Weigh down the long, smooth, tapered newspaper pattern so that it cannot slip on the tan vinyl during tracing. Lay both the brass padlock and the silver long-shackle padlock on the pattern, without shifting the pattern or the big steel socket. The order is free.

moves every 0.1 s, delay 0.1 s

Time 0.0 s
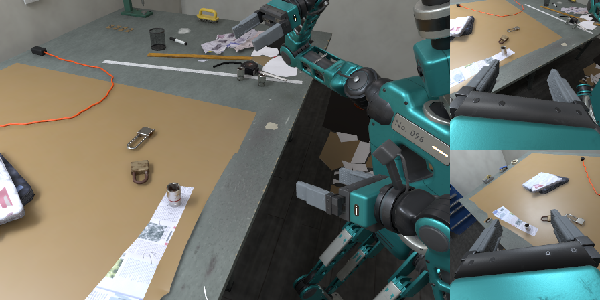C537 R512572456418540459458505590094e560606526 L544604365450539578586512549094e602646303

hold
R494505504500502499500
R484512510500505496500
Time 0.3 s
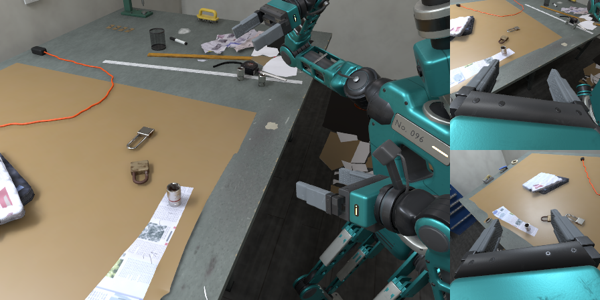C537 R512572456418540459458505590094e560606526 L544604365450539578586512549094e602646303

R474519516501507494500
R467524521501509493500
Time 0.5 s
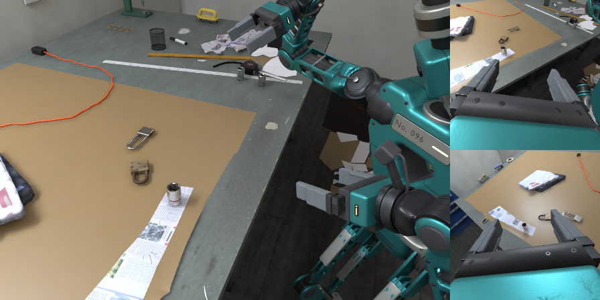C537 R509574458418542462461506592094e558609525 L544604365450539578586512549094e602646303

R463528523501511492500
R462529524501512492500
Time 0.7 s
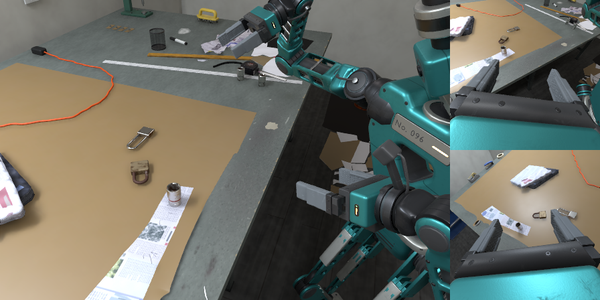C537 R502580463418547468467507594094e556613523 L544604365450539578586512549094e602646303

R463529524501512492500
R463529523501511492500
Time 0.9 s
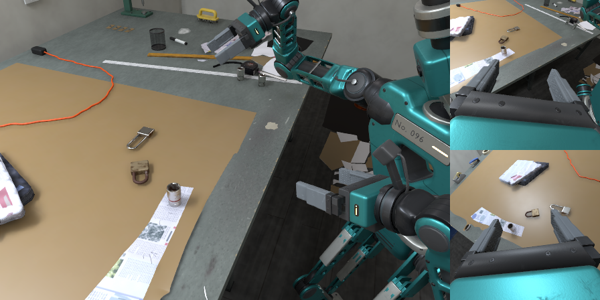C537 R491588469419554477479508597094e555616522 L544604365450539578586512549094e602646303

R463528523501511492500
R463528523501512492500
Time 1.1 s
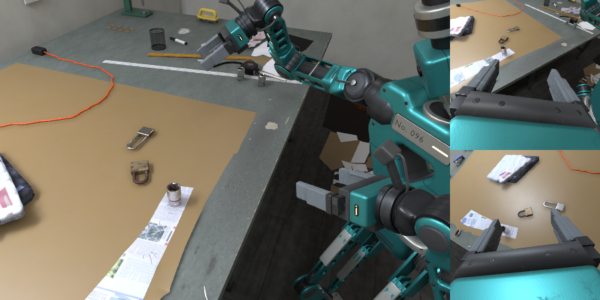C537 R485593473420558482485509598094e556617522 L544604365450539578586512549094e602646303

R465527523501511492500e501482503
R467525523501510493500e491498495
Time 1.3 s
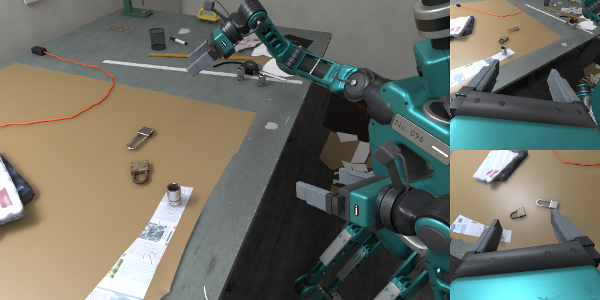C537 R477599478423563490494509599094e557613524 L544604365450539578586512549094e602646303

R467525522501511493500
R466527521501511492500
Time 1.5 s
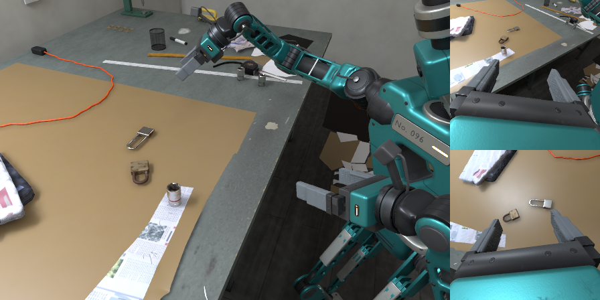C537 R469605483426568496502508600094e555612523 L544604365450539578586512549094e602646303

R465529521501511492500
R465530522501511492500
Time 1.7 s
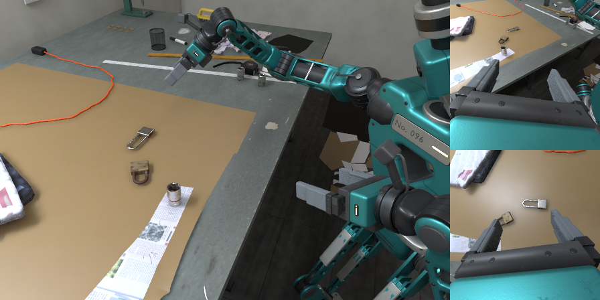C537 R460613489432573504513507599094e549616518 L544604365450539578586512549094e602646303

R465530522501511493500
R465530521501512493500
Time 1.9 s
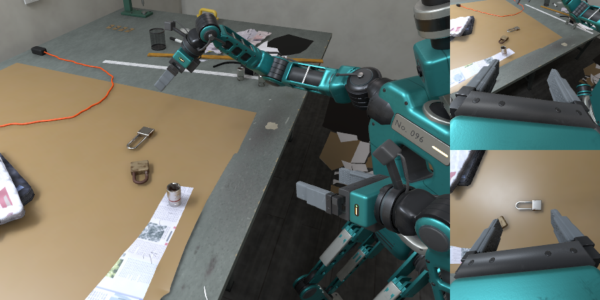C537 R454618493436577508520506598094e544619513 L544604365450539578586512549094e602646303

R468529519501511493500
R474526516501509494500
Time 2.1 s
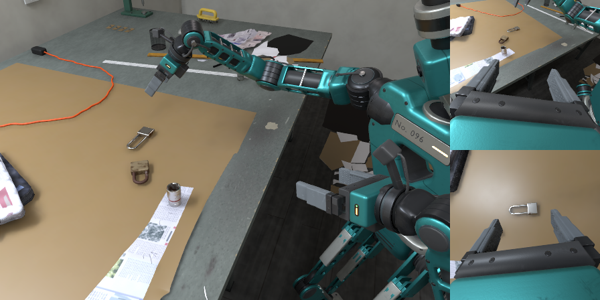C537 R446625497442580514528504596094e538620507 L544604365450539578586512549094e602646303

R482520512501507496500
R491509505
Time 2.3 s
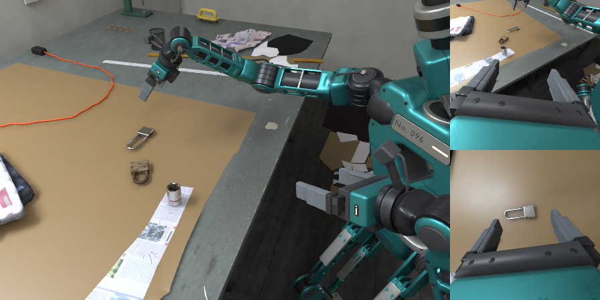C537 R440632501449584519536501593094e534619501 L544604365450539578586512549094e602646303

R498501501501501500500
hold
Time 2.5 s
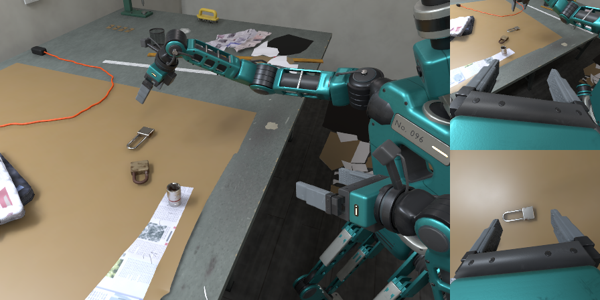C537 R438634502450584520538500593094e532619499 L544604365450539578586512549094e602646303

hold
hold
hold
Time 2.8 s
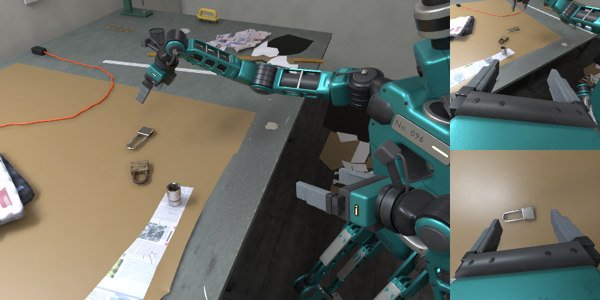C537 R438634502450584521538500593094e532619499 L544604365450539578586512549094e602646303

R499499501
hold
hold
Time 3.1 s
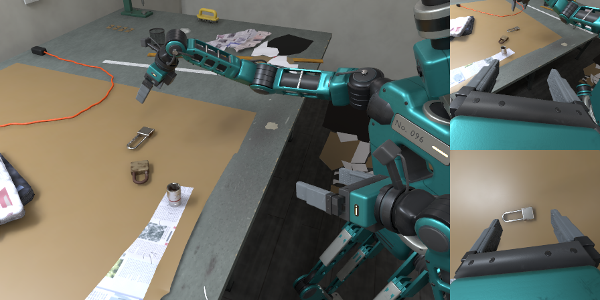C537 R438633502450584521538500593094e532619499 L544604365450539578586512549094e602646303

hold
R500503500e500504500 L500503500e500503500
R500510500e500511500 L500510500e500510500
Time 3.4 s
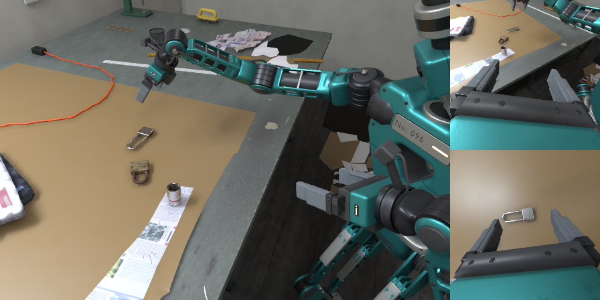C537 R438633502450584521538500593094e532618499 L544604365450539578586512549094e602646303

R500518500e500518500 L500518500e500517500
R500524500e501522501 L500523500e502522500
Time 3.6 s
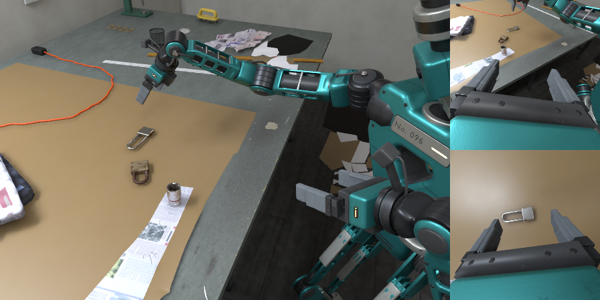C537 R438635502450584521538500593094e532621499 L544606365450539578586512549094e603648303

R500526500e501523501 L500526500e503524501
R500524500e501522501 L500524500e502523501
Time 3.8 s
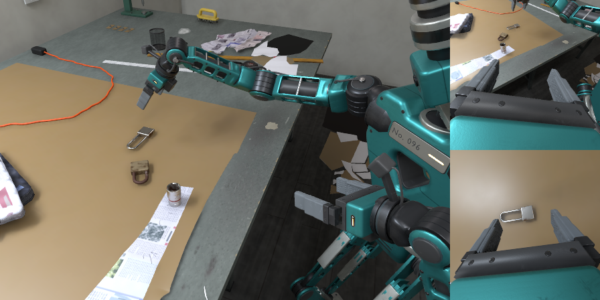C537 R438641502450584521538500593094e532626499 L544611365450539578586512549094e603653303

R500520500e500521500 L500520500e500520500
R500519500e500520500 L500519500e499519500
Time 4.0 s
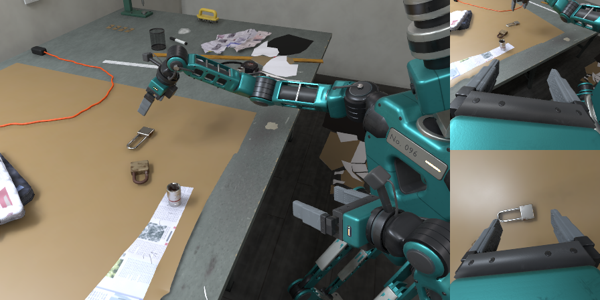C537 R438646502450584521538500592094e533631499 L544617365450539578586512549094e604659303

R500520500e500520500 L500520500e500520500
R500519500e500520500 L500520500e500519500
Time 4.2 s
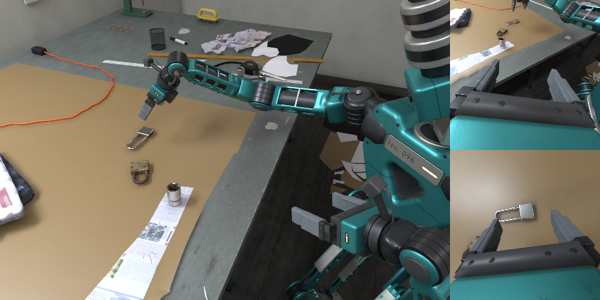C537 R438651502450584521538500593094e532635499 L544621365450539578586512549094e604663303

R500517500e500519500 L500517500e499518500
R500513500e499516499 L500512500e496514499
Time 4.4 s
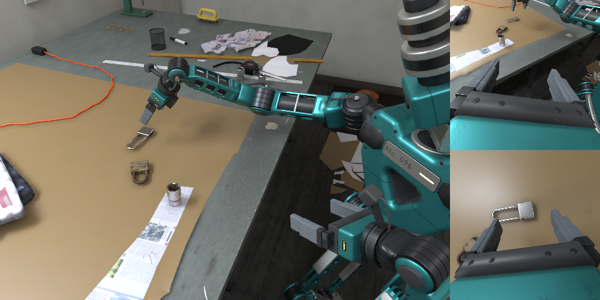C537 R438655502450584521538500592094e532639499 L544626365450539578586512549094e604668303

Re499509499 L500506500e496507499
hold
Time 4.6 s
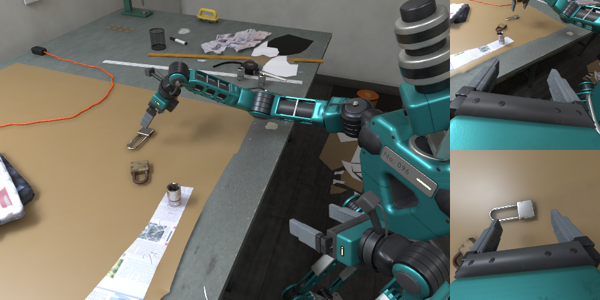C537 R438658502450584521538500593094e532643499 L544629365450539578586512549094e603671303

hold
hold
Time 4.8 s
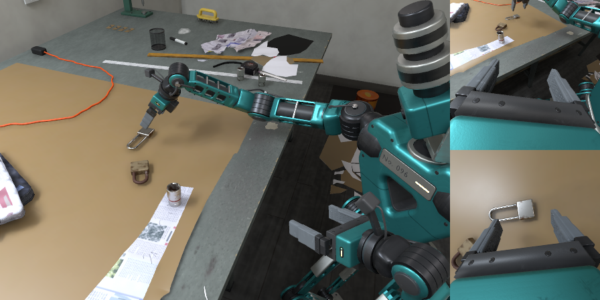C537 R438658502450584521538500593094e532644498 L544629365450539578586512549094e602671303

hold
R496508502499500499469
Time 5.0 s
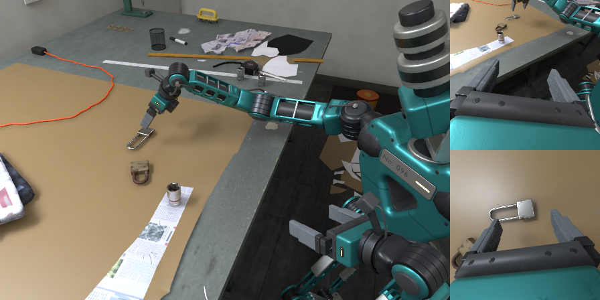C537 R438658502450584521538500593094e532644498 L544629365450539578586512549094e602671303

R491517504498500497500
R486524506498500496500
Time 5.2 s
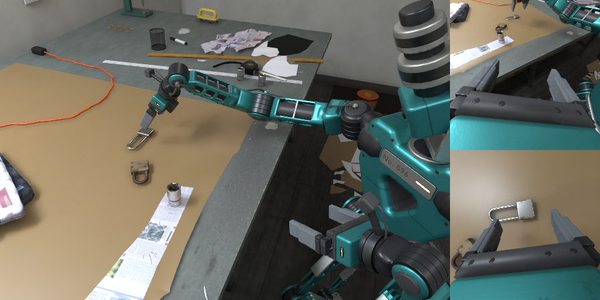C537 R438660503450584521538500592094e532644498 L544629365450539578586512549094e602671303

R484527507498500496500
R487525505499500497500
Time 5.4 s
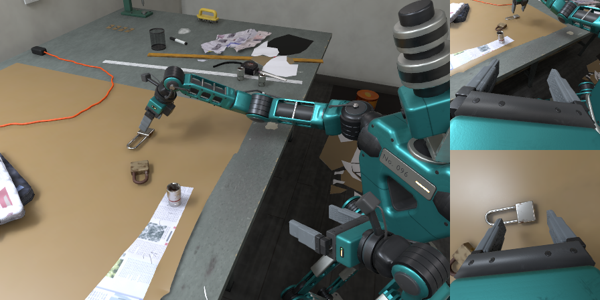C537 R435665504453586519538500592075e530643495 L544629365450539578586512549094e602671303

R490519504
R493513503
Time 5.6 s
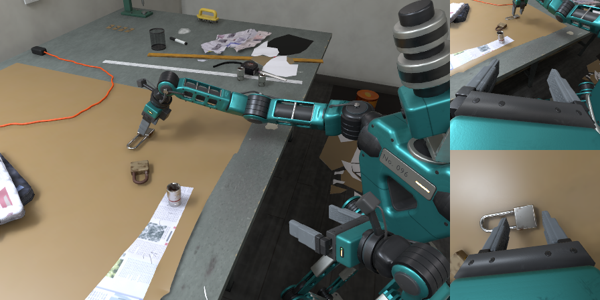C537 R432669505455588518538501593063e527641490 L544629365450539578586512549094e602671303

R496509502
R498504501
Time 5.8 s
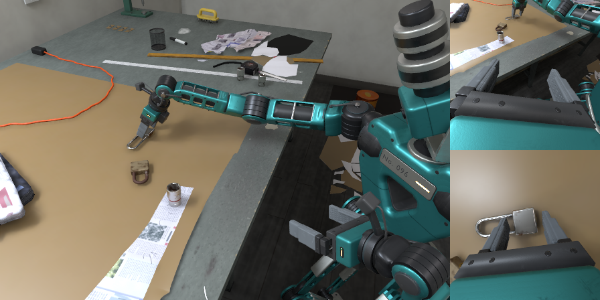C537 R430673506456588518538500592063e526640488 L544629365450539578586512549094e602671303

R499501501
hold
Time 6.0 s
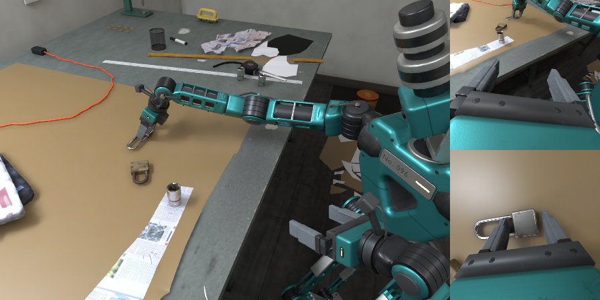C537 R429675506456588518538500592063e526640488 L544629365450539578586512549094e602671303

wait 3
R500501500
hold
